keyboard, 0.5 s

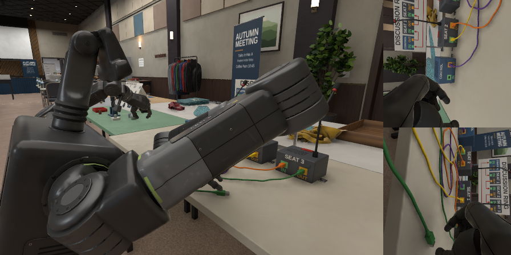R 82 324 605, 71 70 -5, 15 -7 99, 18, tips 15 23 125, 15 71 126, 6 43 74, -10 40 66, -21 39 59. L -236 203 1028, -12 75 65, -98 0 -18, 19, tips 15 -23 124, 16 -70 125, 6 -43 74, -10 -40 66, -21 -39 60. Base. Camera 365, 0 24 97, 100 0 0

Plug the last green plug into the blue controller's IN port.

R> a1 f24 L> x1
